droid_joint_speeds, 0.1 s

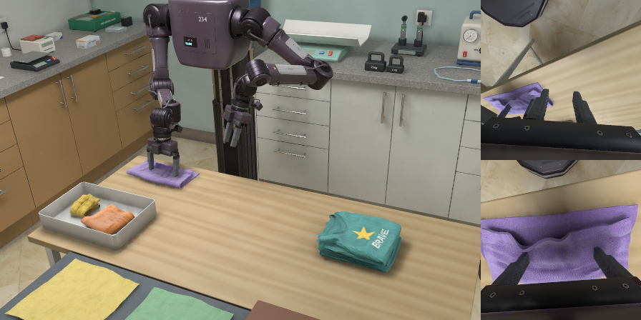R joints 12 -3 -43 85 36 -90 12, 459 8 25, 14 -1 -99, 7 100 0, 110. L joints -17 51 8 135 -84 -36 87, 350 245 142, 32 -19 -93, 50 87 0, 40. Torso joints 822. Base. Camera 1823 1126 985, -76 -44 -47, -47 88 -5

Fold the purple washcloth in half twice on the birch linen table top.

[-0.02, 0.13, -0.22, 0.12, 0.09, -0.02, 0.11, 0.00, 0.00, 0.00, 0.00, 0.00, 0.00, 0.00, 0.00, 0.64, 0.000, 0.000, 0.000, 0.00]
